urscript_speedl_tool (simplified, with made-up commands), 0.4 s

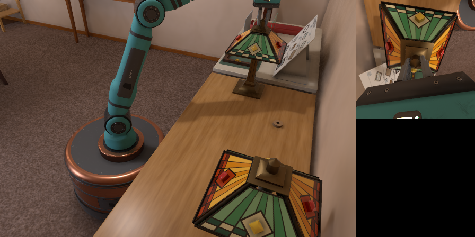R 403 434 1287, 0 100 0, -100 0 7, 25. Base. Camera 809, 1 62 78, 100 -1 0

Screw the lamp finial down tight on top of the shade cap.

speedl(in_tool([0.000, 0.000, 0.000, 0.00, 0.01, 1.95]), a=5)
rq_move(218)
set_base([0.000, 0.000, 0.000])
